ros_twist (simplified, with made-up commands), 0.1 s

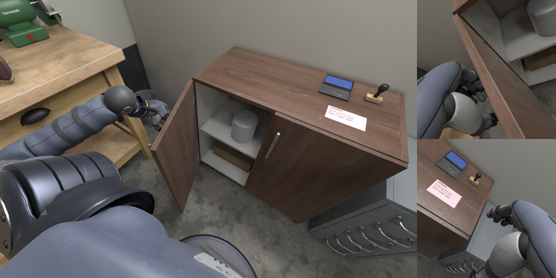R 520 -235 1070, 0 0 -100, 100 0 0, 96, tips 15 -12 123, 21 106 124, 4 106 125, -13 107 122, -28 104 102. L 369 424 763, 0 0 -100, -96 -27 0, 23, tips 15 -28 124, 21 -65 125, 4 -66 126, -12 -66 121, -28 -68 109. Camera 112 43 1223, 51 35 -78, 56 -83 0

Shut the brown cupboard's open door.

right_twist: {linear: {x: 0.000, y: 0.001, z: 0.000}, angular: {x: 0.00, y: 0.00, z: 0.00}}
right_gripper: {position: 0.096}
right_thumb: {thumb_x: 0.000, thumb_y: 0.000, thumb_z: 0.000}
right_index: {index_x: 0.000, index_y: 0.000, index_z: 0.000}
right_middle: {middle_x: 0.000, middle_y: 0.000, middle_z: 0.000}
right_ring: {ring_x: 0.000, ring_y: 0.000, ring_z: 0.000}
right_little: {little_x: 0.000, little_y: 0.000, little_z: 0.000}
left_twist: {linear: {x: 0.086, y: -0.137, z: 0.008}, angular: {x: 0.01, y: -0.01, z: -0.10}}
left_gripper: {position: 0.022}
left_thumb: {thumb_x: 0.000, thumb_y: 0.000, thumb_z: 0.000}
left_index: {index_x: 0.000, index_y: 0.000, index_z: 0.000}
left_middle: {middle_x: 0.000, middle_y: 0.000, middle_z: 0.000}
left_ring: {ring_x: 0.000, ring_y: 0.000, ring_z: 0.000}
left_little: {little_x: 0.000, little_y: 0.000, little_z: 0.000}
